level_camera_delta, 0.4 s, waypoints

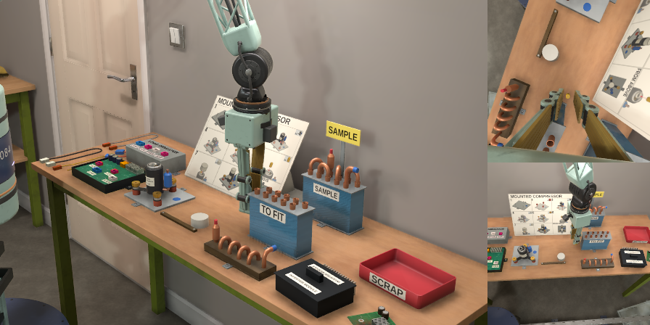R 15 687 1547, -2 100 1, 53 0 85, 29. Base. Camera 1458, 0 35 94, 100 0 0

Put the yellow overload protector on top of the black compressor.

R502503497499500498501 B500500500
